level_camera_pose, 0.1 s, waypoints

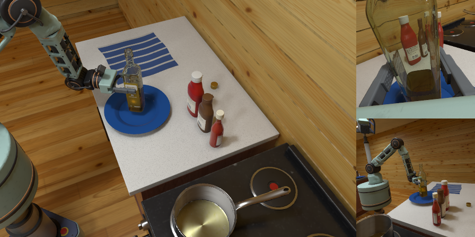R -154 784 792, 99 0 -15, -15 0 -99, 61. Camera 943, 0 78 63, 100 0 0
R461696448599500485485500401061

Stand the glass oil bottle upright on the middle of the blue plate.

R461698448599500485485501401051
